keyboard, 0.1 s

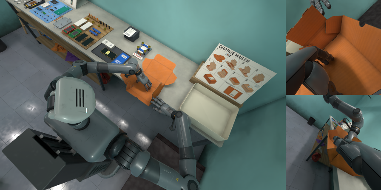R 216 924 326, -20 95 25, -64 -32 70, 30, tips 58 103 74, 33 143 96, 6 155 98, -22 144 96. L 89 958 560, 6 100 7, -81 1 58, 96, tips 18 7 123, 29 -106 123, 6 -107 124, -18 -107 121. Base. Camera 1775, 9 89 44, 100 -10 0

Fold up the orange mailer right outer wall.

R> d14 f7 s12 x1 middle 0 2 -1
